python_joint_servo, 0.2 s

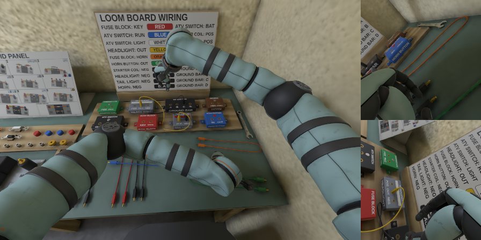R joints 86 27 -56 75 85 -84 46, 595 31 213, 7 -8 -99, 76 65 0, 12, tips 13 22 104, 13 57 105, 5 37 63. L joints 79 3 -88 98 65 -106 141, 343 -157 15, -1 -8 -100, -99 16 0, 11, tips 14 -23 91, 15 -56 92, 5 -36 62. Torso joints 277. Base. Head -3 43. Camera 123 -6 543, 67 -4 -75, -5 -100 0
right.servo_j([1.508, 0.466, -0.971, 1.305, 1.487, -1.473, 0.795])
right.gripper.move(0.012)
right.move_thumb(0.013, 0.022, 0.104)
right.move_index(0.013, 0.057, 0.105)
right.move_middle(0.005, 0.037, 0.063)
left.servo_j([1.372, 0.060, -1.533, 1.712, 1.141, -1.858, 2.465])
left.gripper.move(0.011)
left.move_thumb(0.014, -0.023, 0.091)
left.move_index(0.015, -0.056, 0.092)
left.move_middle(0.005, -0.036, 0.062)
torso.move(0.277)
base.move(0.000, 0.000, 0.000)
head.move(-0.052, 0.749)

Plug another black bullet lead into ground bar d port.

right.servo_j([1.508, 0.465, -0.971, 1.304, 1.487, -1.472, 0.795])
right.move_thumb(0.012, 0.022, 0.104)
right.move_middle(0.005, 0.037, 0.062)
left.servo_j([1.353, 0.048, -1.550, 1.683, 1.109, -1.829, 2.450])
left.move_middle(0.005, -0.037, 0.063)
